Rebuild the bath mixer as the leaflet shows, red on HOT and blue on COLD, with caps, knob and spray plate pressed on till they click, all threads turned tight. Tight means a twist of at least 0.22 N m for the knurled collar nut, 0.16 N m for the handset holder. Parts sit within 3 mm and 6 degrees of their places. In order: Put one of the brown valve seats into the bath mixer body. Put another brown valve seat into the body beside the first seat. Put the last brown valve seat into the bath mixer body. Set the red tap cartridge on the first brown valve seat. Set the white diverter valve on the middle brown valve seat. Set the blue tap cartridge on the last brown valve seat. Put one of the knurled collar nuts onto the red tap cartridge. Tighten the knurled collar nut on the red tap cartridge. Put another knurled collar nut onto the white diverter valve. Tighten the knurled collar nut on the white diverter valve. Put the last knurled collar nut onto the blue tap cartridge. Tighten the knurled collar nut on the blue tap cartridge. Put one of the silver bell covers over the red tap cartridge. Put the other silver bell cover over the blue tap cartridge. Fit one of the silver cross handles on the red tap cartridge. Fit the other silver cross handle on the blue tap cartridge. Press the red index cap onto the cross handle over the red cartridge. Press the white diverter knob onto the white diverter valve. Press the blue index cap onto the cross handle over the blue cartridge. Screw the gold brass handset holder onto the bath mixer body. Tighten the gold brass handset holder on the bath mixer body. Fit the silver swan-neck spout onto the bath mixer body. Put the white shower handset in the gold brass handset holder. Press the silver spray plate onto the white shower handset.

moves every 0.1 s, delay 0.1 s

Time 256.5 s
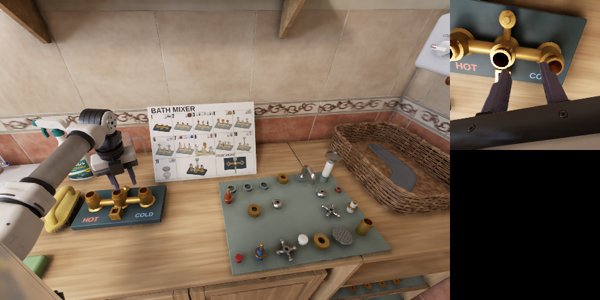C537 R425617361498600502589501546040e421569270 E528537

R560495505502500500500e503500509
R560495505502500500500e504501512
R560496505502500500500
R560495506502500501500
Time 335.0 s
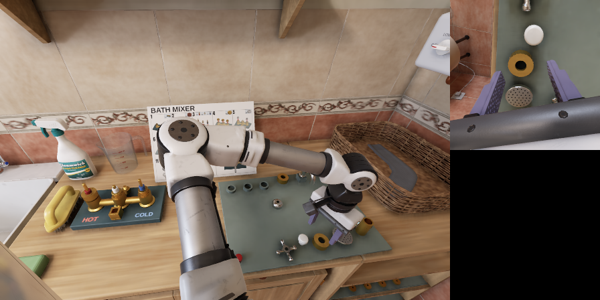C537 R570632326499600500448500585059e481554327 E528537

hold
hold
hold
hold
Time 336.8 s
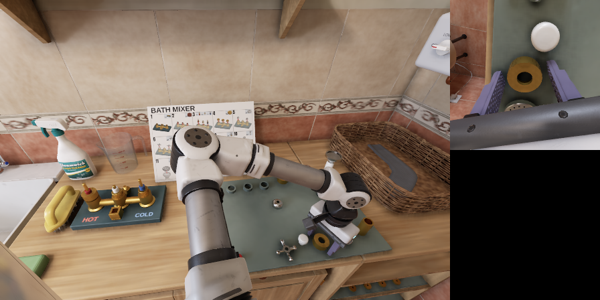C537 R571643325500600500447500585041e484560329 E528537

R500500500500500500460
R500500500500500500490
R500500500500500500490
R500500500500500500490
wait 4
R499488501
R495476501500498500500
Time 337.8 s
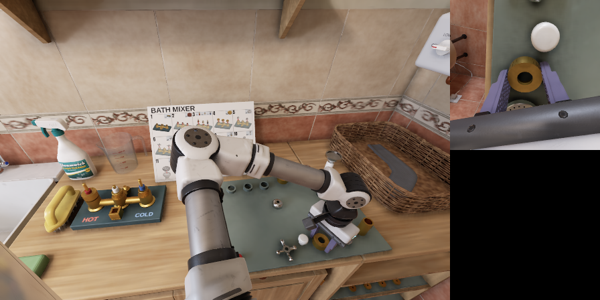C537 R570642325500600500447500585041e483559329 E528537

R482466504500495500500
R467465507500492500500
R454469510500490500500
R448476511500489500500
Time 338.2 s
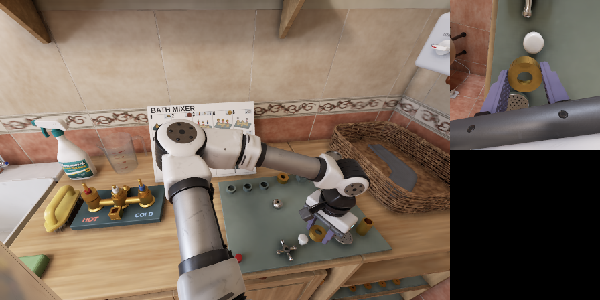C537 R562630327500600500441500581041e471552322 E528537

R445484511500488500500
R444487512500488500500
R444489512500488500500
R443490512499487501500
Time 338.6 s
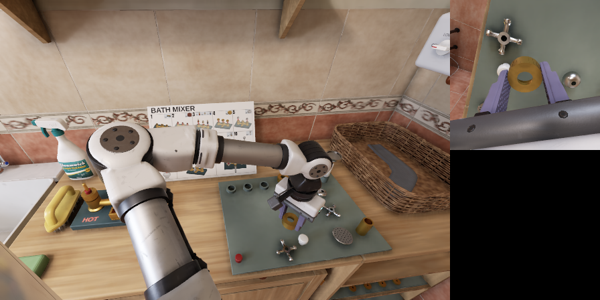C537 R537623332501600500427500569041e451549307 E528537

R443491512500487501500
R443491512500487501500e466502461
R444491512500488500500e469503461
R444491512500488500500
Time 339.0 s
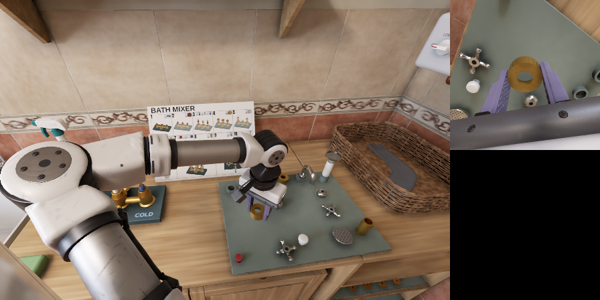C537 R517620336500600500417500556041e437549292 E528537

R443491512500487500500
R443490512500487501500
R443490512500487501500
R444491512500488501500
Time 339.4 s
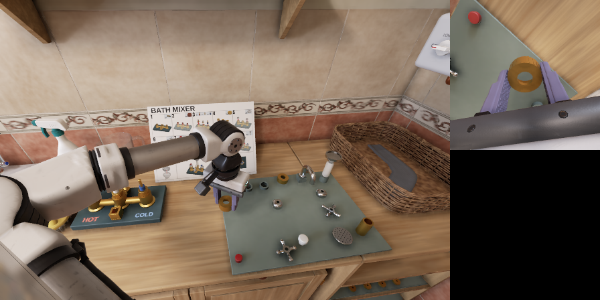C537 R495616341500600500409500541041e429549277 E528537

R443491511500487500500
R443491512500487500500
R443490512500487500500
R444491512500488501500
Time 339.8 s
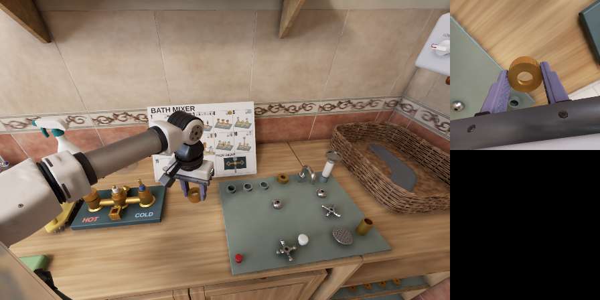C537 R472613346501600500403501524041e426549267 E528537

R444491511500488501500
R443491511500488501500
R443491511500487500500
R443491512500487500500
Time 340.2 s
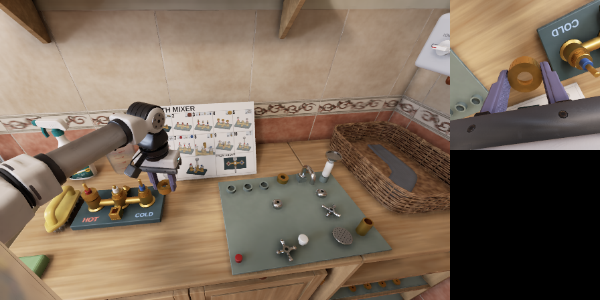C537 R447609351501600500400501505041e424550263 E528537

R444493512500487501500
R444496512500487501500
R445501512500488501500
R447506511500488501500
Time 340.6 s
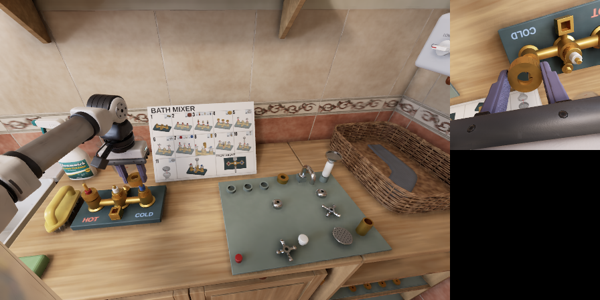C537 R427607355501600500401501489041e424551266 E528537

R456518509500490501500
R467529507501493501500
R482532505
R494528502500499500500
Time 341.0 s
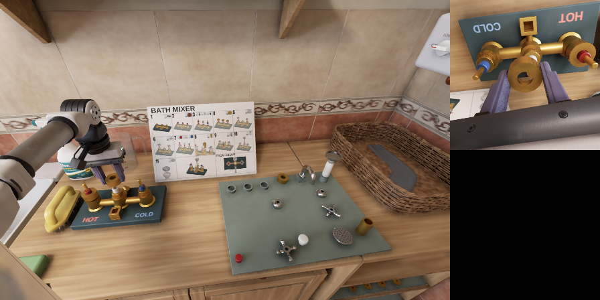C537 R411615359500600500403500477041e424558269 E528537

R501516501
hold
R500500500
hold
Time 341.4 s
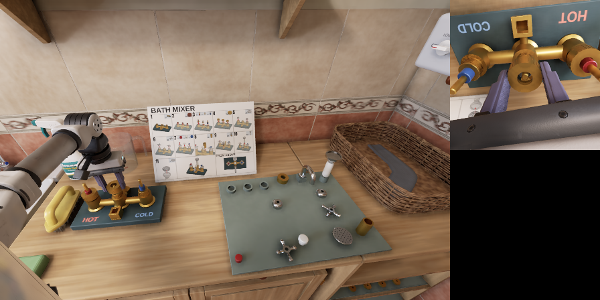C537 R410621359500600500403500477041e423560270 E528537

hold
R500501500
R500503500
R500505500
R500506500
